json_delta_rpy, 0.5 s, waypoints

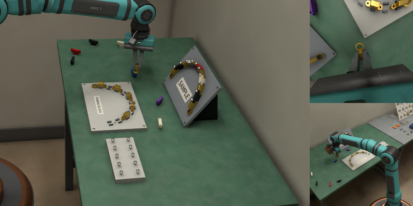R 648 329 73, 0 0 -100, -100 1 0, 10. Camera 738 -1435 1027, 0 84 -54, 99 6 9

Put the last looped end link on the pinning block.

{"arm": {"position": {"x": -37.9, "y": -211.2, "z": 0.0}, "rotation": {"roll": -0.3, "pitch": -0.2, "yaw": -38.7}, "grip": 0.00}}
